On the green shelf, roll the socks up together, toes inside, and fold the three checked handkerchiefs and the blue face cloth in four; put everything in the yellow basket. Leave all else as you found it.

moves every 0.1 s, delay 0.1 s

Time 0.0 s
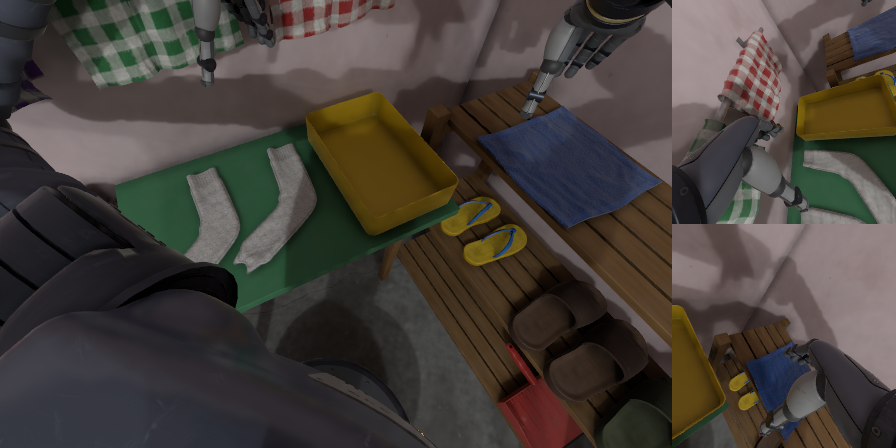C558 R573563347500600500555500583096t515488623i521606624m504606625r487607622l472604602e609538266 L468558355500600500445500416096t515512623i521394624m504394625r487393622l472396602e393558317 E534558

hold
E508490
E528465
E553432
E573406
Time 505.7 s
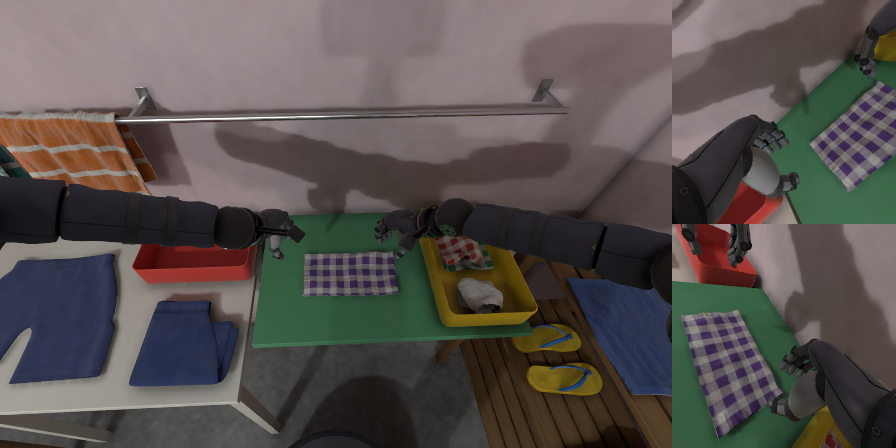C550 R536654362492600497438497578042t515519624i521575625m504576625r488576621l473578609e610576296 L470643355508600502482503402043t515482624i521424625m504424625r487424622l472421609e398555301 E500550

R501504494502485499500t500499500i500500501r500499500 L484492488501505501500
R501504494502485499500i500499500 L485491488502505501500
R501505494502485500500 L485492488501505501500
R501506494501485500500 L485491488501506501500
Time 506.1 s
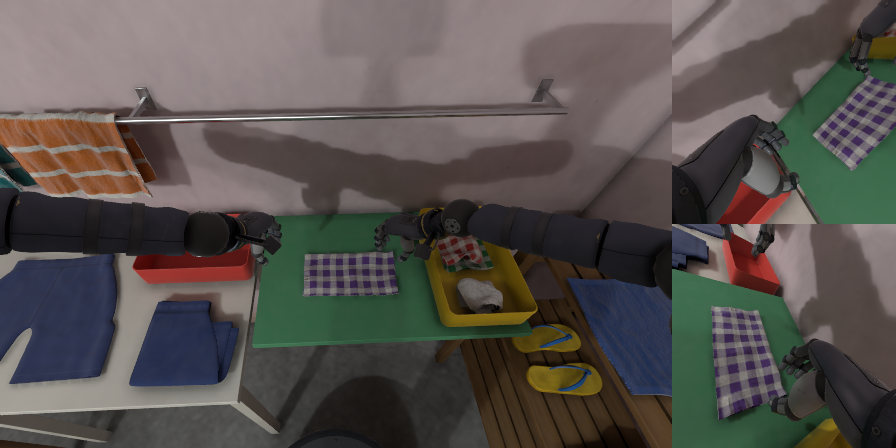C550 R536656359493600499422496562041t515519624i521575626m504575625r488575621l473578609e611575296 L464639349507600504474506404043t515482624i521424625m504424625r487424622l472421609e389553294 E500550

R501507494501484499500 L486491486501506501500
R500508495501484499500 L486491485501507500500
R499510496501485499500 L486492484501508500500e481498477
R498511496501485499500 L487491484501509501500e481501475
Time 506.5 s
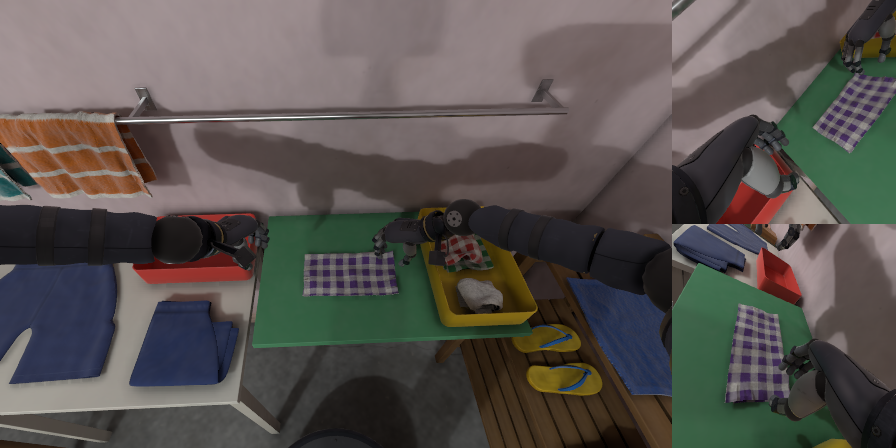C550 R537659357494600499409495542041t515519624i521574625m504575625r488575621l473578609e609579295 L457636343507600505465507407043t515482624i521424625m504424625r487424622l472421609e382550286 E500550

R499511496501485499500 L487491483501509501500e483501475
R499511496501485499500 L486490483501508501500e483499473
R500512496501484499500 L487491482501508501500e484500473
R499512497501484499500 L487491482501509501500e486500473
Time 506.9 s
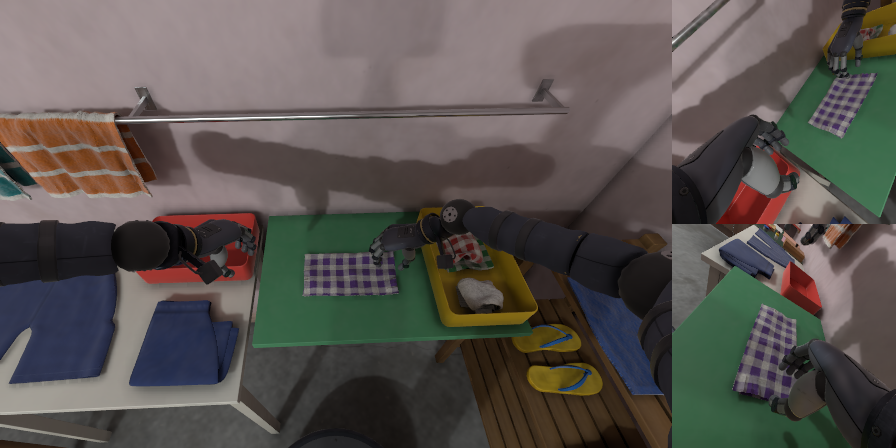C550 R536664355496600499402496520041t515519624i521574625m504575625r488575621l473578609e605584296 L451631336506600506453508412043t515482624i521424625m504424625r487424622l472421609e374550274 E500550

R499511497501486498500 L487491484500508501500e488500473
R499509498501489498500 L489492487500507501500e491500478
R500507498500491499500 L493494491501505501500e494500484
R500503499 L497497495
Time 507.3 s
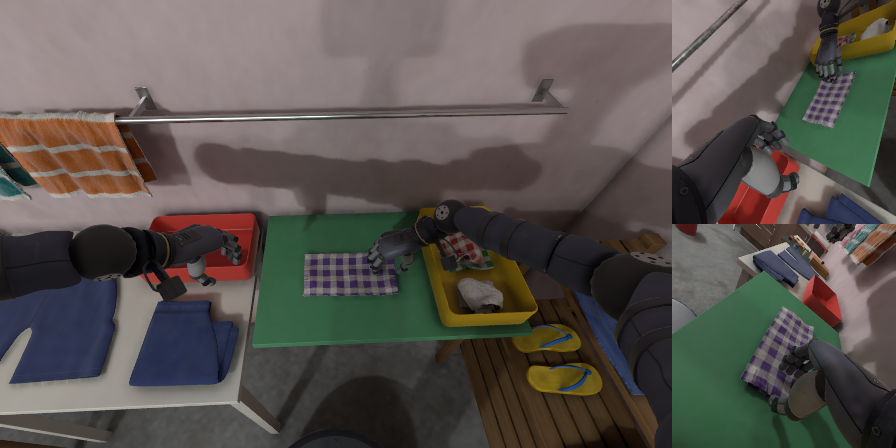C550 R536669354498600500400498498041t515519624i521574625m504575625r488575621l473578609e599587298 L446627329505600507442508419043t515482624i521424625m504424625r487424622l472421609e369550263 E500550

hold
hold
R500501500
R500504501
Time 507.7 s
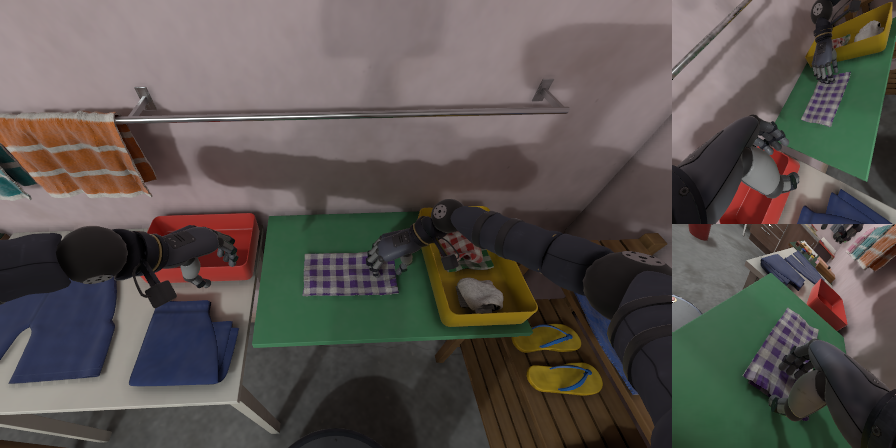C550 R536669354498600500400498494041t515519624i521574625m504575625r488575621l473578609e598588299 L445626327505600507441509420043t515482624i521424625m504424625r487424622l472421609e368550261 E500550

R500507502501500500500
R500507501
R500505500
Rt499500500
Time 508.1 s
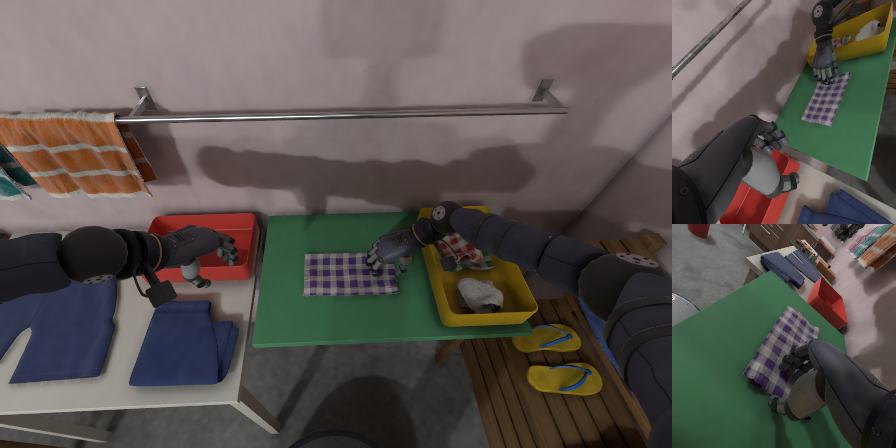C550 R536671355498600500400498494041t516519624i521574625m504575625r488575621l473578609e597589299 L445626327505600507441509420043t515482624i521424625m504424625r487424622l472421609e368550261 E500550

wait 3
Rt498501500
hold
hold
Rt499502500i500499500r500494500l500494500
R500504499499500501500t500507499i500496500m500498500
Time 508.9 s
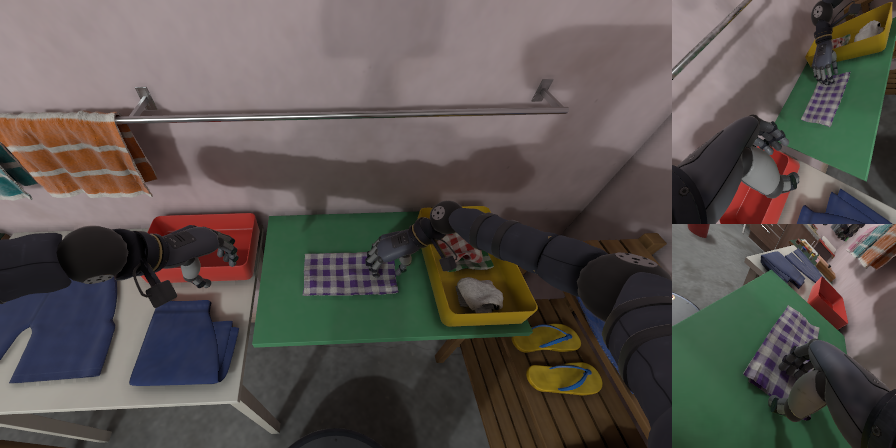C550 R536671355499600501400499494041t516519624i521574625m504575625r488575621l473577609e597589299 L445626327505600507441509420043t515482624i521424625m504424625r487424622l472421609e368550261 E500550

R500504499499500502500t500512498i500494499m500497499
R499504498499499502500t501517497i499492498m500496499l500498500
R498504498499499503500t501514498i500494499m500497500r500498500l500498500
R497503499500500503500t501513497i500494499m500496499r500498500l500497500
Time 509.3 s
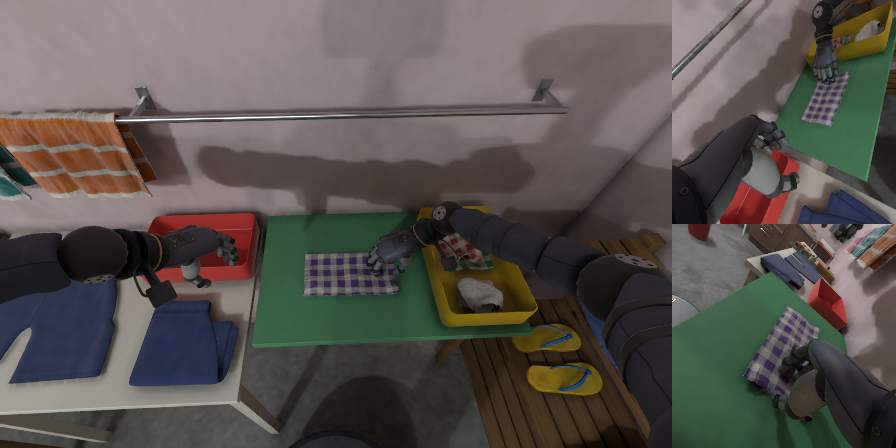C550 R535671354497600499400497494025t516529622i521567624m504571624r488569621l473571609e596589299 L445626327505600507441509420043t515482624i521424625m504424625r487424622l472421609e368550261 E500550

R497502499500500503500t500509498i500495499m500495499r500496500l500496500
R497502499500500503500i500495500l500496500
R498502499500500503500t500504500i500496500m500496501r500496500l500497500
R498503499500500504500t500504500i500497500m500497501r500497500l500497500
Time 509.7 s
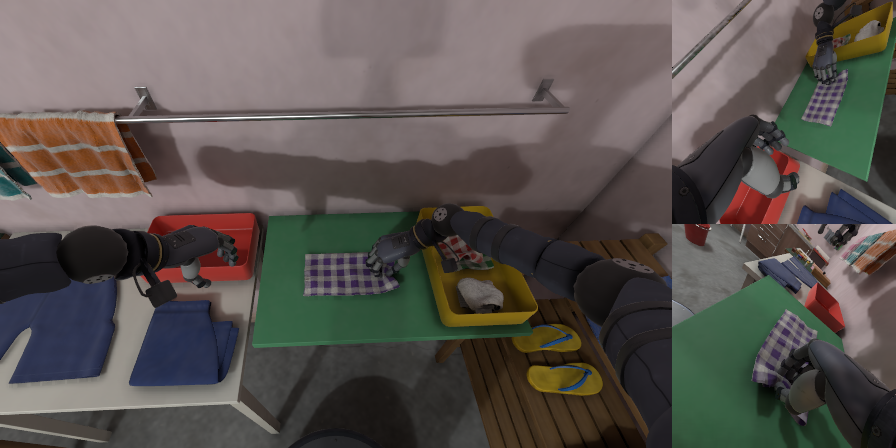C550 R534672354492600499400492494010t516539621i521561623m504566623r488565621l473567609e596591298 L445626327505600507441509420043t515482624i521424625m504424625r487424622l472421609e368550261 E500550

R498503499499500504500t501504499i500497499m500496500r500496500l500496500
R498503499499500504500t500504499i500497500m500497500r500496500l500496500
R498503500500500504500t501504499i500496500m500497500l500497500
R498503499500500503500r500498500l500498500
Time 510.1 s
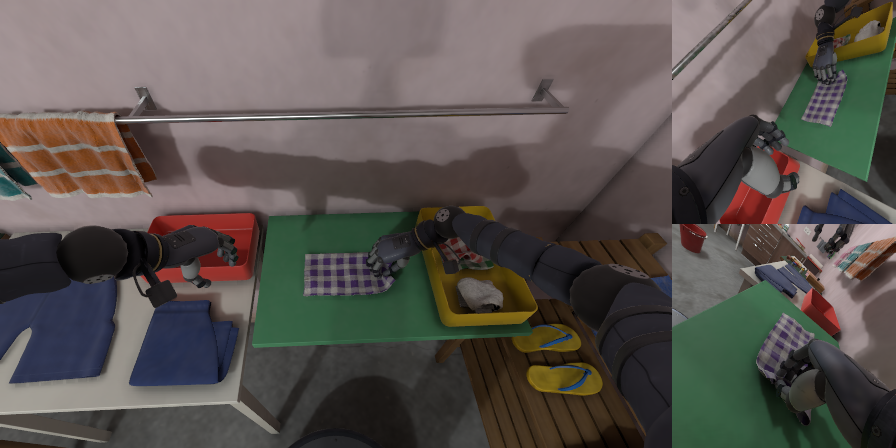C550 R533672354486599499401486494004t516542620i521559623m504562624r488561621l473563609e595593297 L445626327505600507441509420043t515482624i521424625m504424625r487424622l472421609e368550261 E500550

R498504499500500503500t500504499i500496499m500498500r500498500l500498500
R498503499500500503500t501505499i500496499m500497500r500498500l500497500
R498503500499499503500r500498500
R499503500499499503500t501505499i499495499r500498500
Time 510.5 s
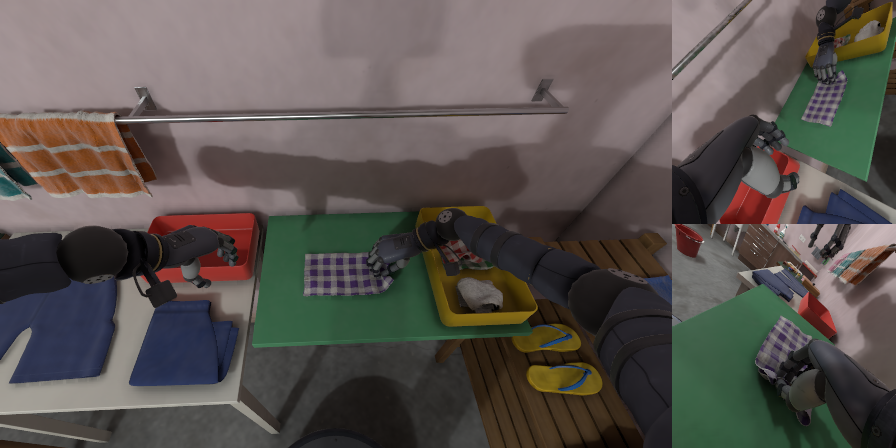C550 R532672354481598499402481494001t516543620i521557624m504559624r488558621l473560609e595594296 L445626327505600507441509420043t515482624i521424625m504424625r487424622l472421609e368550261 E500550

R498503499500500502500t501506498m500498499r500498500l500498500
R499503499i499494498m500498499
Rm500498499r500498500
hold
hold
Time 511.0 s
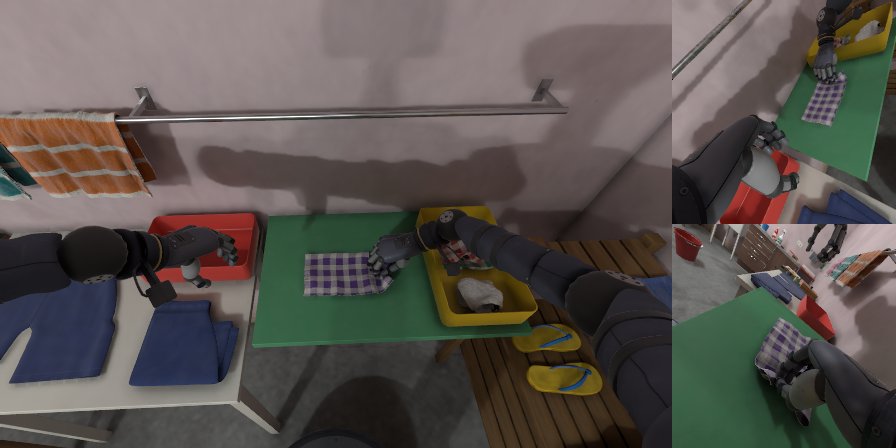C550 R532672354479598498402479494000t516543621i521557624m504558624r488555621l473557609e594595296 L445626327505600507441509420043t515482624i521424625m504424625r487424622l472421609e368550261 E500550

Rt501506498l500499500
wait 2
R498499500500500499500
R496495500
R494490500500500498500
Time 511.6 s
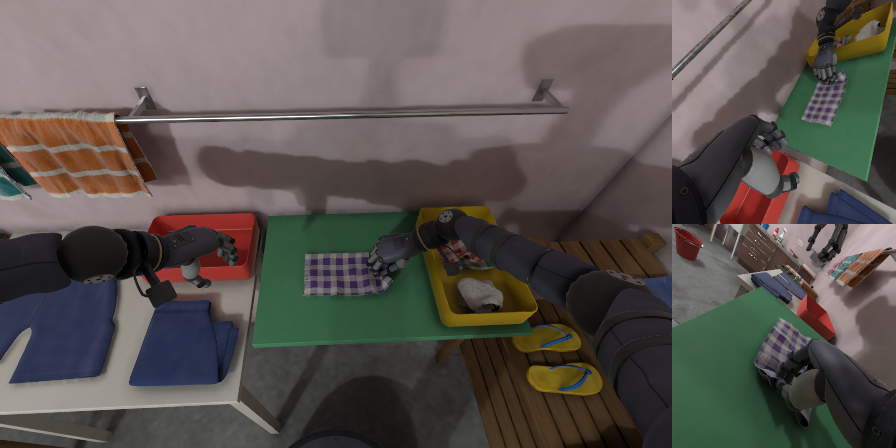C550 R531671354480598498402480494000t515543621i520557624m504558624r488555621l473557609e595595296 L445626327505600507441509420043t515482624i521424625m504424625r487424622l472421609e368550261 E500550

R493486500500500497500
R491484500501500496500i500493498m500498499
R489485500501500496500
R487488499501500495500
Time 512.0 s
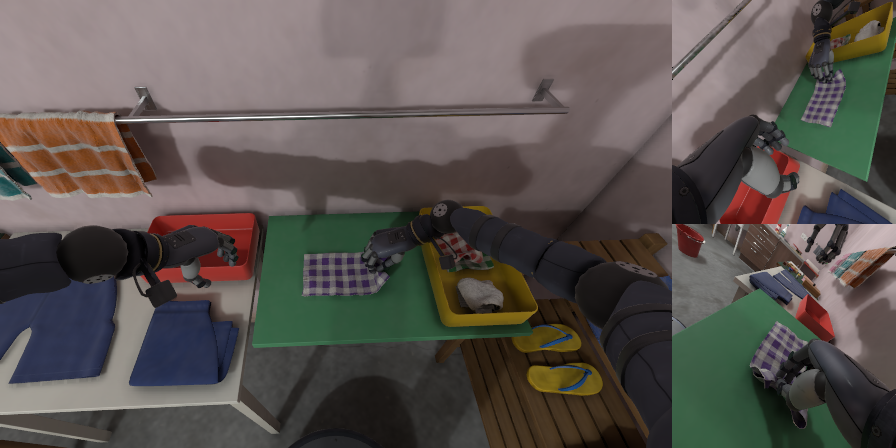C550 R528665354485599499401485494000t516543621i521557624m504558624r488555621l473557609e597592297 L445626327505600507441509420043t515482624i521424625m504424625r487424622l472421609e368550261 E500550

R485490499501500494500t501507498m501497500
R484492499501500493500
R483492499501500493500r500499500e493487511
R482492499502500493500t501508498i500492498m500497499l500499500e492486512
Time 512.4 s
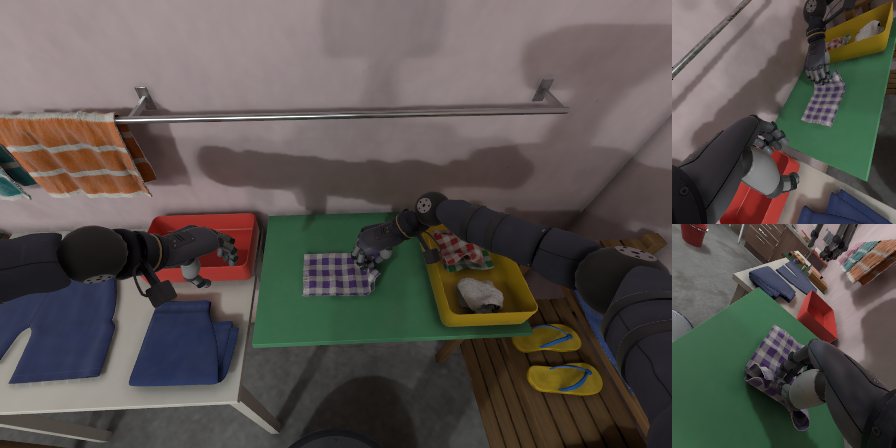C550 R522661353494600501400494494000t516543621i521557625m504558625r488555621l473557609e596587300 L445626327505600507441509420043t515482624i521424625m504424625r487424622l472421609e368550261 E500550

R483494499502500493500t501508497e490488511
R483496499502501493500m500496498r500499500l500498500
R483497499501501493500t501509497i499491497r500498500
R482499499501500493500
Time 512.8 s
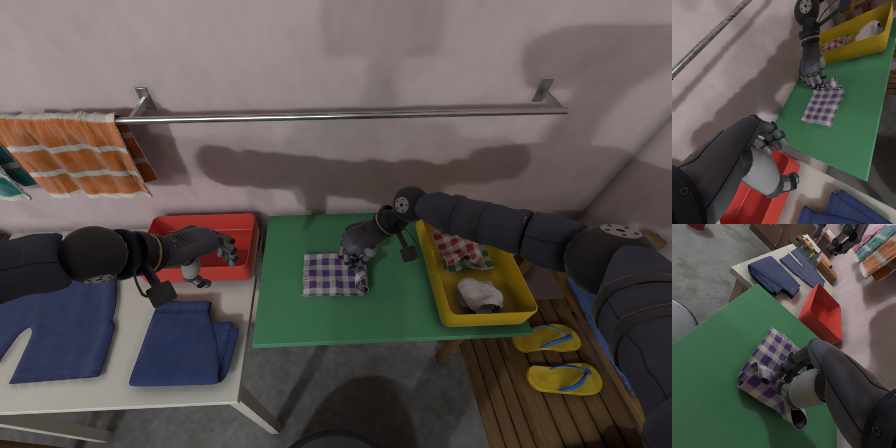C550 R515659353505600504400505495000t516543622i522557625m504558625r488554622l473555609e591582305 L445627327505600507441509420043t515482624i521424625m504424625r487424622l472421609e368550261 E500550

R482501499501500493500m500496499
R482503499501500492500
R482504499501500492500t501510496
R481504499501500492500m500495498l499499500
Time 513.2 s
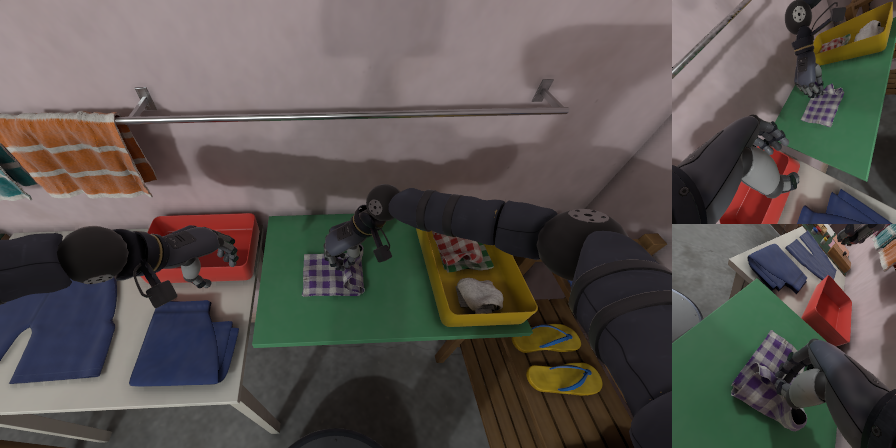C550 R507660353517598505402517495000t516543622i521557625m504557625r488552622l473554609e583580310 L445627327505600507441509420043t515482624i521424625m504424625r487424622l472421609e368550261 E500550

R482505499501501493500
R482505500501501493500
R483506500501500493500e473496506
R483507499501500494500r500499500
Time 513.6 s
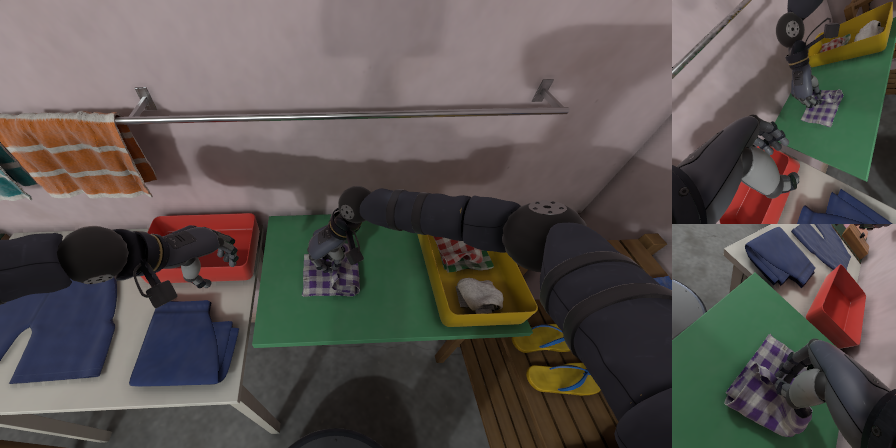C550 R499662352528596506404528496000t516543622i521557625m504557625r488552621l472554609e571579313 L445627327505600507441508420043t515482624i521424625m504424625r487424622l472421609e368550261 E500550

R484509499501500494500 L500500500
R485510499500500494500
R485510499500500495500
R488508499501500496500
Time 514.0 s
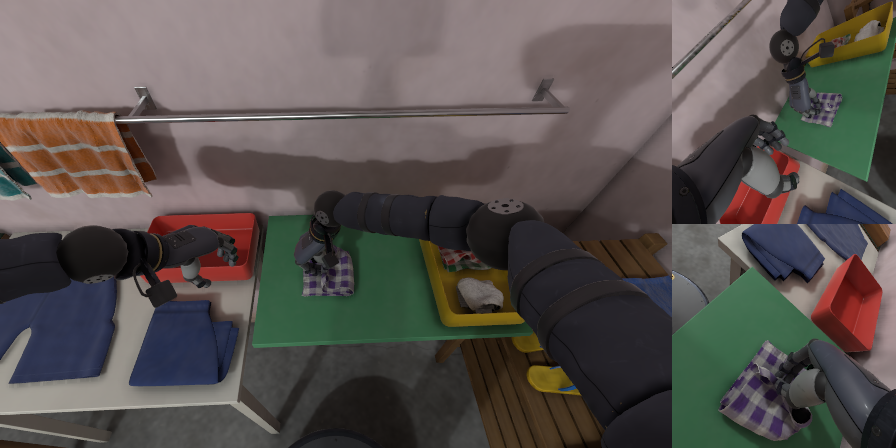C550 R493666352537593506407537496000t516543622i521557625m504557625r488551622l472554609e559579314 L445626327505600507441509420043t515482624i521424625m504424625r487424622l472421609e368550261 E500550

R492505500501500497500
R496503500500500498500i499490496
hold
hold
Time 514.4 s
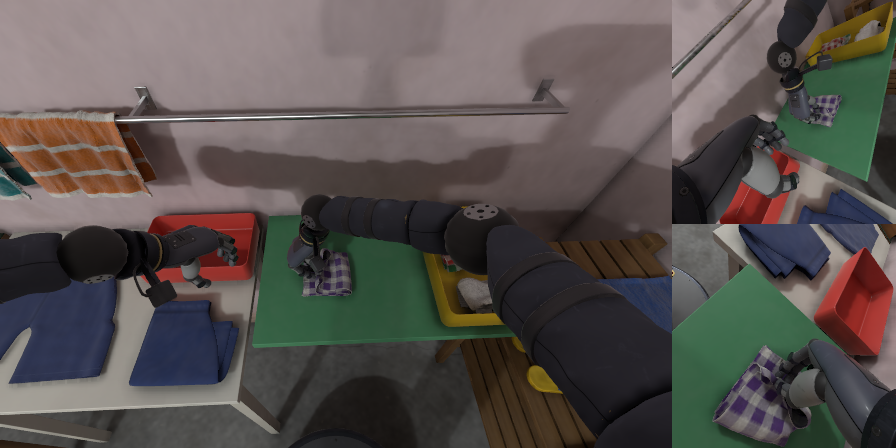C550 R490668352541591507409541496000t516543622i521557625m504557625r488551622l472554609e552581313 L445626327505600507441509420043t515482624i521424625m504424625r487424622l472421609e368550261 E500550

hold
R497499500500500501500
R494498499500500502500
R492498498501500503500e501505498
R493499498501500503500e502507497
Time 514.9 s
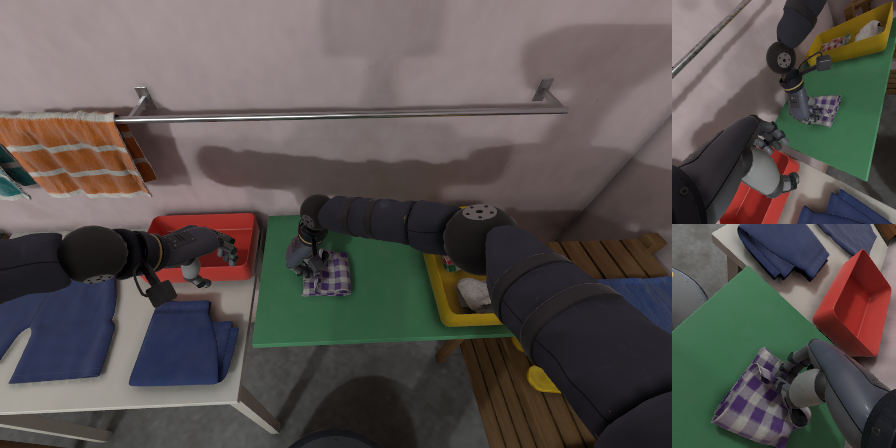C550 R488668352539592507408540496000t516543622i521557625m504557625r488551622l472554609e551581313 L445626327505600507441509420043t515482624i521424625m504424625r487424622l472421609e368550261 E500550

R496499499
hold
R500500500
hold
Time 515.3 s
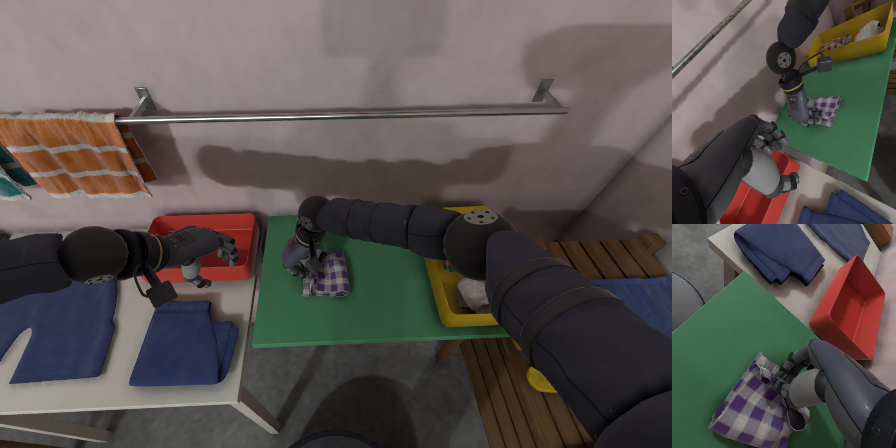C550 R486667351537593508407537497000t516543622i521557625m504557625r488551622l472554609e551583312 L445627327505600507441509420043t515482624i521424625m504424625r487424622l472421609e368550261 E500550

Ri499491497
R499500500500500501500t501509497
R498499500499500502500t501508497i499492497
R498498499499500503500t500505499i500494498m500498499r500502500l500502500
R497498499500500504500t500496501i500500499m500502500r500507500l500507500
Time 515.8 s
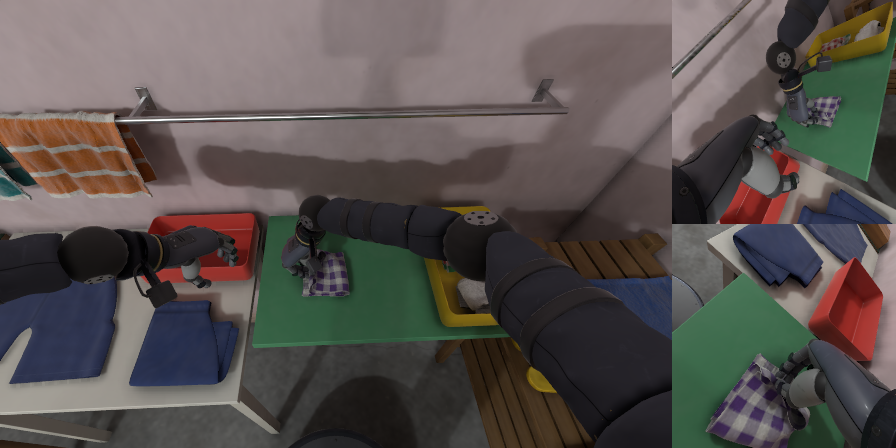C550 R485667351535593507406535496000t516542622i521557625m504557625r488551622l472554609e551583312 L445627327505600507441509420043t515482624i521424625m504424625r487424622l472421609e368550261 E500550

R496499500500500505500t499491502i500504500m500504500r500508500
R496499500500500505500t499490501r500508500l500507500
R496498499500500505500t500489501i500507500m500506500r500508500l500508500
R496498499499500505500t500495500i500504500m500503500r500505500l500505500
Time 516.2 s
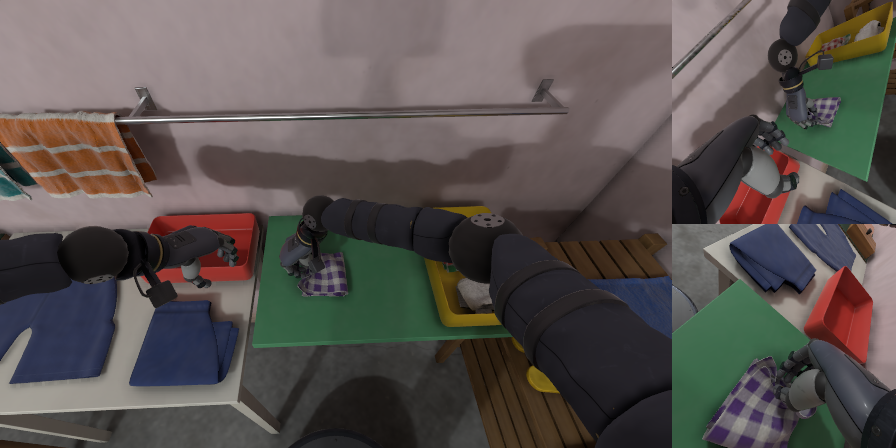C550 R483667351528596507404528496011t515534624i521560625m504560625r488560621l472562609e554584311 L445627327505600507441509420043t515482624i521424625m504424625r487424622l472421609e368550261 E500550

R496498500499500505500t500494500i500506500m500506500r500506500l500506500
R496498500500499505500l500504500
R496498500500499505500t500494500i500506500m500506500r500506500l500506500
R497498500500500505500r500504500
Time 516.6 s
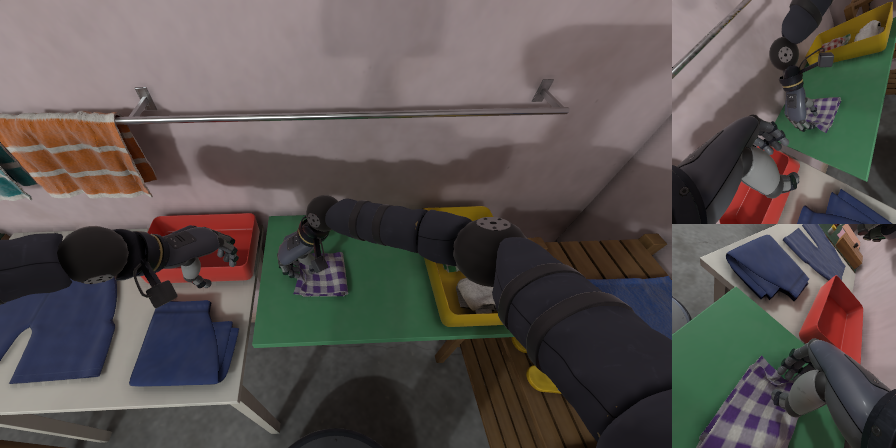C550 R481666351521598506402521495024t515527624i521566625m504567625r488567621l472569609e556585311 L445627327505600507441509420043t515482624i521424625m504424625r487424622l472421609e368550261 E500550

R497498499500500505500t500495500i500505500m500505500r500505500l500505500
R496497499500500506500t500496500i500504500m500504500r500504500l500504500
R496496500499500506500t500495500i500505500m500505500r500505500l500505500
R496495500499500506500t500496500l500504500
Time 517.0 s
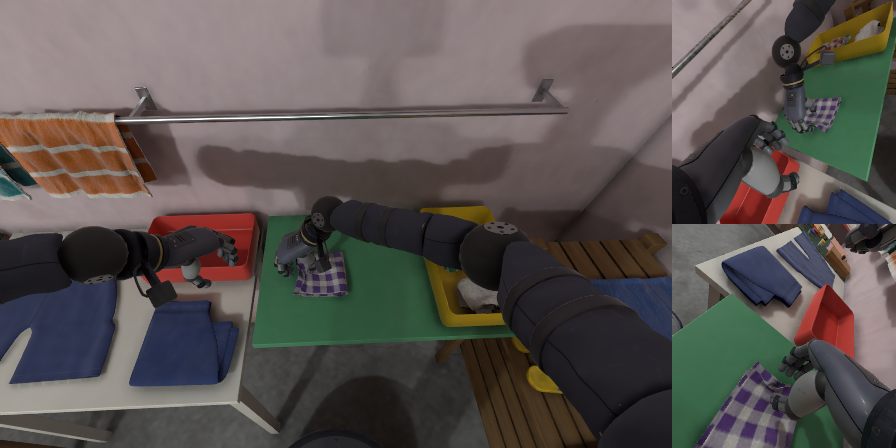C550 R479665351512599506401513495035t515522624i521572625m504572625r488573621l472575609e558587310 L445627327505600507441509420043t515482624i521424625m504424625r487424622l472421609e368550261 E500550

R495493499499500507500t500495500i500504500m500504500r500504500l500504500
R496491499499499507500t500496500i500504500m500504500r500504500l500504500
R498490500498499506500
R499489500498500505500
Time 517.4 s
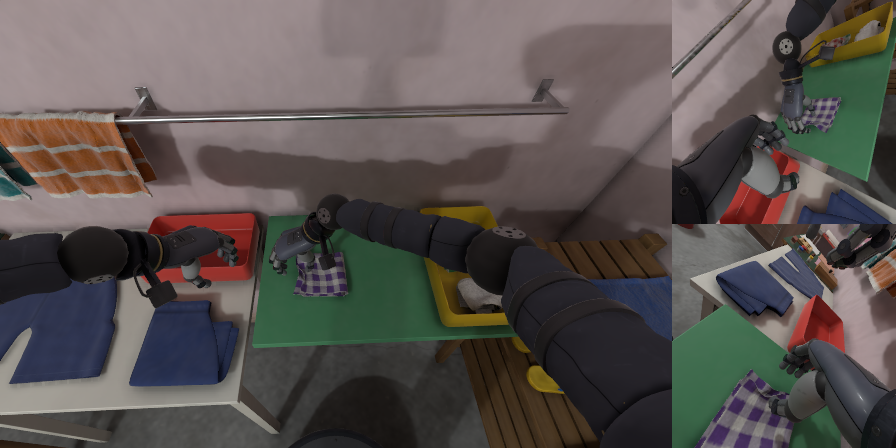C550 R477661351502600504400503494046t514517624i521577625m504577625r488578621l473580609e561589309 L445627327505600507441509420043t515482624i521424625m504424625r487424622l472421609e368550261 E500550

R500488500499500504500
R502487500
R504487501499500502500
R504488501499500503500
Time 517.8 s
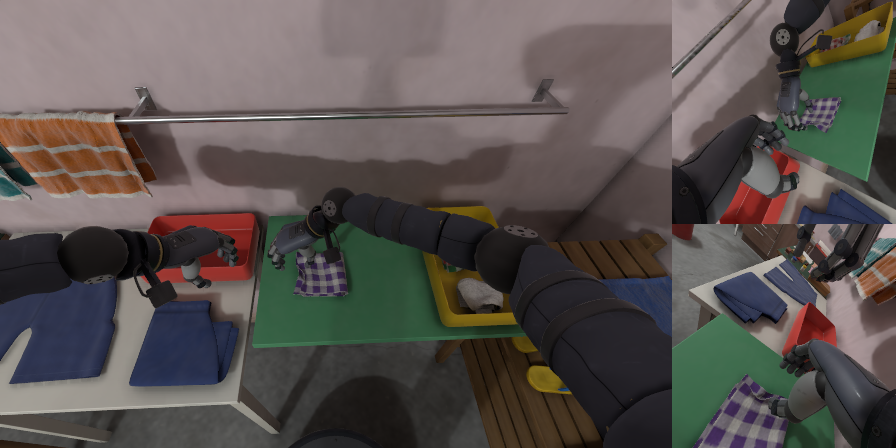C550 R477656351497600502400498494047t514516624i521578625m504578625r488579621l473581609e564588310 L445627327505600507441509420043t515482624i521424625m504424625r487424622l472421609e368550261 E500550

R506490500499500502500e510495502
R508491500499500502500e510494502
R510493500
R511495501499500501500
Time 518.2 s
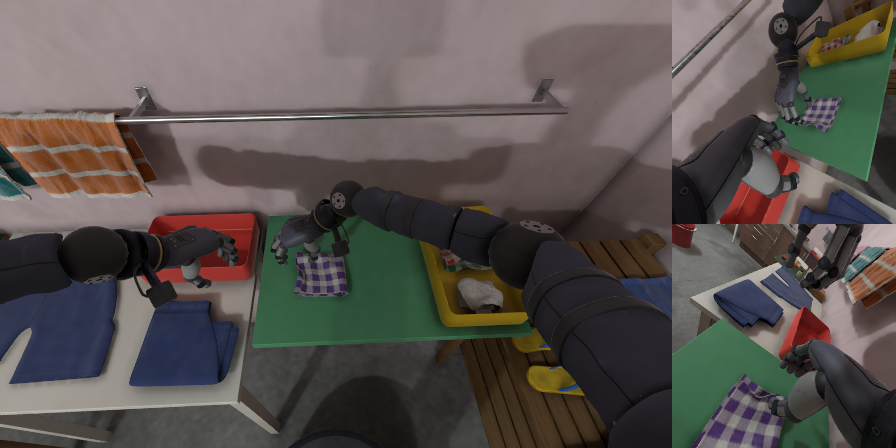C550 R480652351494600501400494494047t514516624i521578625m504578625r488579621l473581609e568586310 L445627327505600507441509420043t515482624i521424625m504424625r487424622l472421609e368550261 E500550

R512495501499500502500
R513495500499500502500i500499500m500499500r500499500l500499500
R513496500
R512496500499500501500
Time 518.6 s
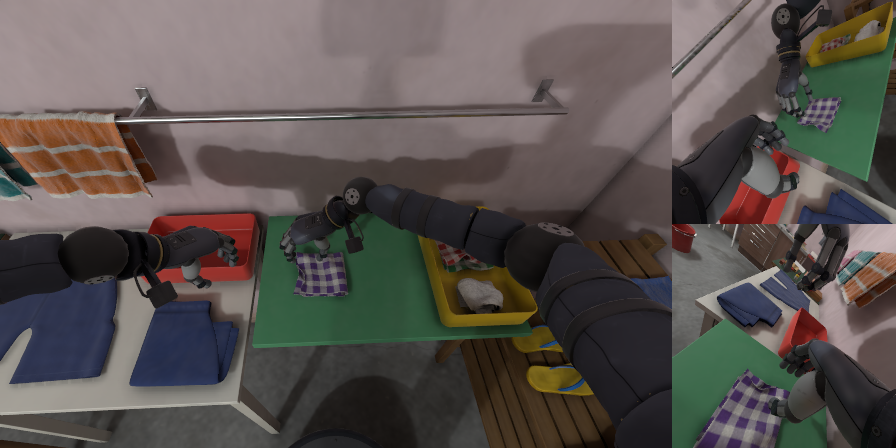C550 R485650351491600500401491494047t514516624i521578625m504578625r488578621l473580609e574586309 L445627327505600507441509420043t515482624i521424625m504424625r487424622l472421609e368550261 E500550

R509497501499500502500
R507498501
R504498500
hold
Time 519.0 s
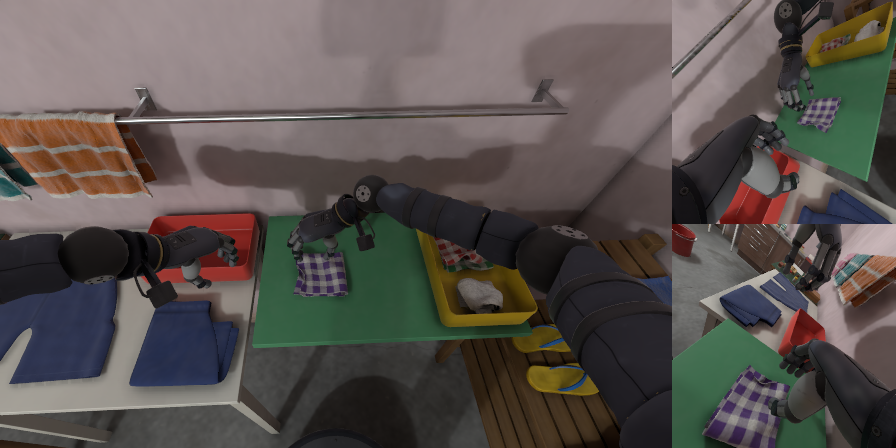C550 R489649351490599499401490494047t514516624i521577625m504577625r488578622l473580609e577586308 L445627327505600507441509420043t515482624i521424625m504424625r487424622l472421609e368550261 E500550

hold
hold
R505503501t501503500i500499500r500499500l500499500
R511506502t501507500i500497500m500498500r500497500l500497500
R517510503500500501500t500501500i500499500m501500500
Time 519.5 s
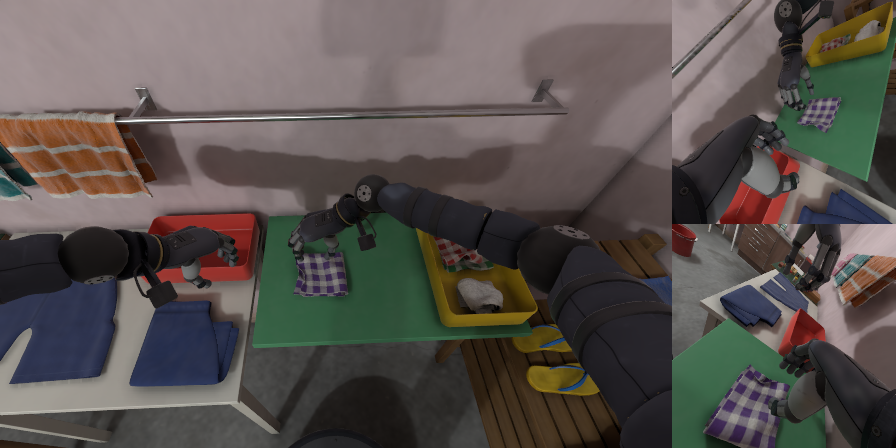C550 R490649352490599499401490494046t515516624i521577625m504577625r488578622l473580609e578586308 L445627327505600507441509420043t515482624i521424625m504424625r487424622l472421609e369550261 E500550

R521512503t500505500i500497500m500498500r500496500l500496500
R522515503500500501500t500501500i500497500m500497500
R521516504t500503500i500498500m500499500
R517519502t501510498i500495499m500497499
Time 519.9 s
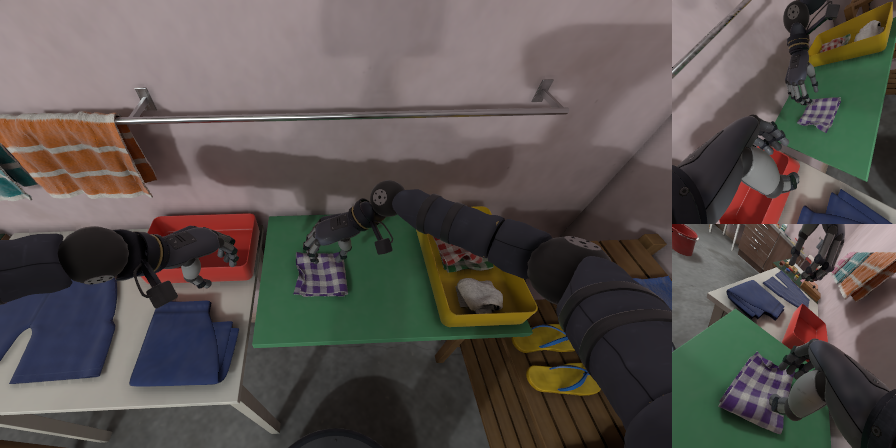C550 R498654353488599499401488494038t515521624i521574625m504575625r488574622l473576609e582589305 L445627327505600507441509420043t515482624i521424625m504424625r487424622l472421609e368550261 E500550

R514521502t500501500i500499500m500500501e501507496
R510523500t500505499i500496500m500498500e498508496
R507523500t499494502i500502501e495510496
R504520500t499496501m500499500e493508497
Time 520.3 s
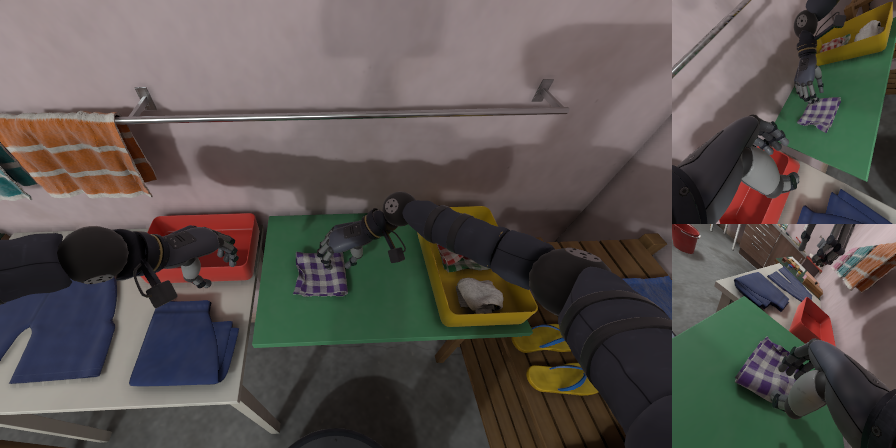C550 R505663354488599499401488494032t516526623i521571625m504574625r488573622l473575609e583593303 L445627327505600507441508420043t515482624i521424625m504424625r487424622l472421609e368550261 E500550

R502515500
R500507500
R500502500t500499500
hold
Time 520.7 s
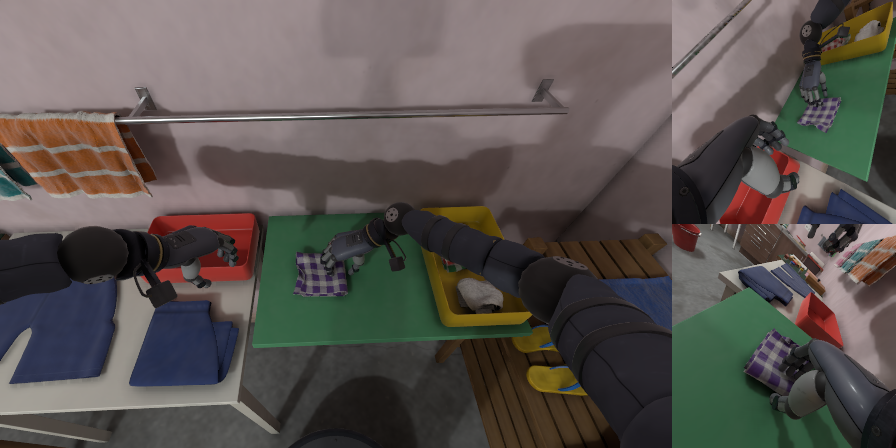C550 R506670354488599499401488494036t515522625i521573626m504573625r488573622l473575609e580596302 L445627327505600507441509420043t515482624i521424625m504424625r487424622l472421609e368550261 E500550

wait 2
R500501500
R500504500501500498500
R500504500
hold
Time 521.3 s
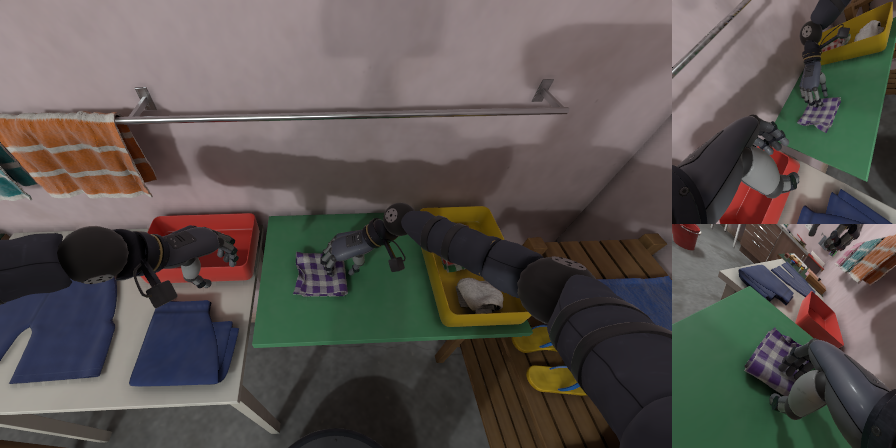C550 R506671354489599500401489494037t515521624i521573626m504573625r488573622l473575609e580596302 L445627327505600507441509420043t515482624i521424625m504424625r487424622l472421609e368550261 E500550

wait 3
R500502499
hold
hold
Rt500503500i500498500r500494500l500494500
R500502500499500501500t501508499i500495499m500498500
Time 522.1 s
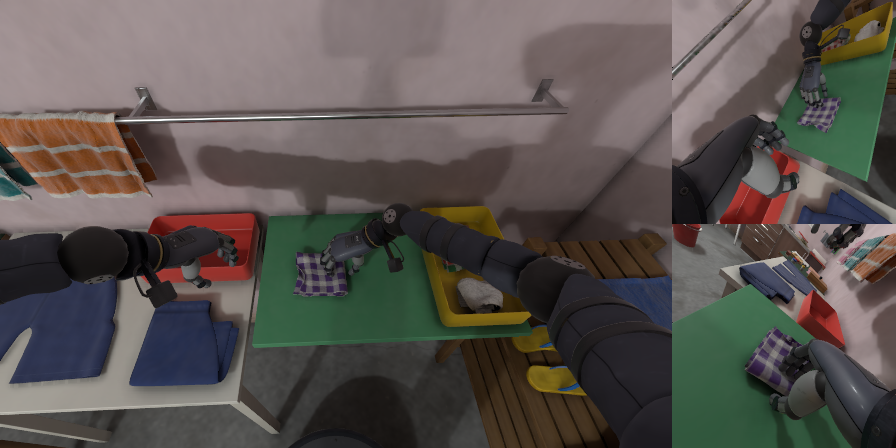C550 R506671354490600500401490494037t515521624i521573626m504573625r488573622l473575609e580596302 L445627327505600507441509420043t515482624i521424625m504424625r487424622l472421609e368550261 E500550

R499502499499500502500t501513497i500493498m500497499l500495500
R498502499499499503500t501517496i500491498m500495499r500497500l500497500
R498501500500500503500t501510497i500494499r500498500
R498500500500500503500t501508498i500495499m500496499r500497500l500498500
